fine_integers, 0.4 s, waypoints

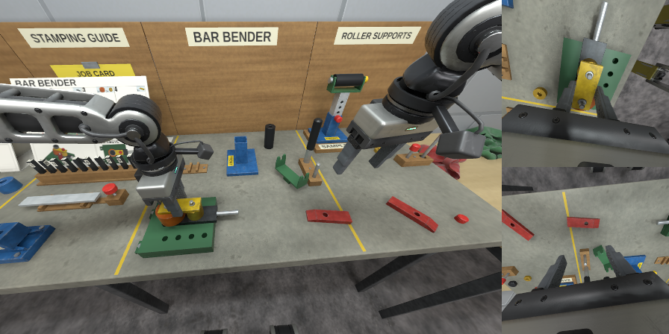R 361 -230 197, 17 3 -98, -17 99 0, 74. L 364 149 89, 1 0 -100, -100 -4 -1, 35. Base. Head -3 42. Camera 123 -4 412, 74 -4 -67, -5 -100 0
36053,-22957,19652,-2559,29542,265,7389,36367,14947,8903,-22586,21800,-110,3538,0,0,0,-534,7335

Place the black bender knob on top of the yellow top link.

36054,-22955,19656,-2560,29542,265,7390,36370,14946,9403,-22581,21802,-124,5039,0,3,0,-540,7332
